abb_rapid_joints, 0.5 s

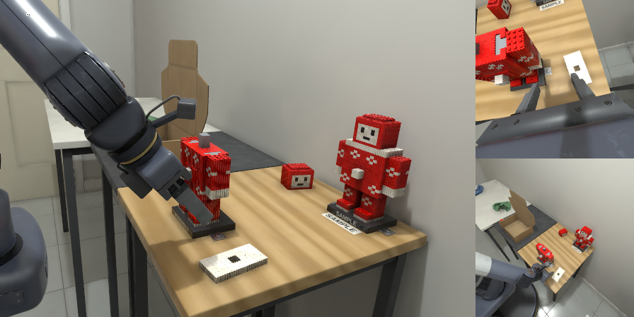R joints 55 12 117 53 39 -93, 363 -240 84, 62 -1 -78, -2 -100 0, 65. Torso joints 355. Base. Camera 132 -676 321, 55 78 -30, 82 -56 6
MoveAbsJ [55.3,11.8,117.0,52.7,39.2,-93.1], vmax, fine, tool0;
g_MoveTo 64.9;
Set_torso [355.3];
Set_base [0.0,0.0,0.0];

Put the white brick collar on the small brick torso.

MoveAbsJ [59.6,24.7,108.2,57.7,40.9,-104.6], vmax, fine, tool0;
g_MoveTo 69.9;
Set_base [-0.1,0.0,0.0];
